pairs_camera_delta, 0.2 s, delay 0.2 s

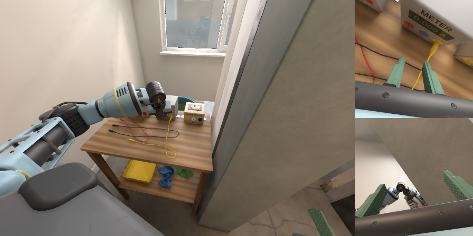R 254 209 223, -17 -91 38, 83 8 55, 110. L -84 -4 663, 2 47 88, 99 -11 4, 34. Base. Head 28 39. Camera 505, 0 -78 -63

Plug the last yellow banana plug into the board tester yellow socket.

R: position x=+0 y=+0 z=+0 | L: position x=-70 y=+26 z=-32 rotation rx=-0.7 ry=-24.9 rz=-18.1 | base forward=+0 left=+0 turn_left=+0.0
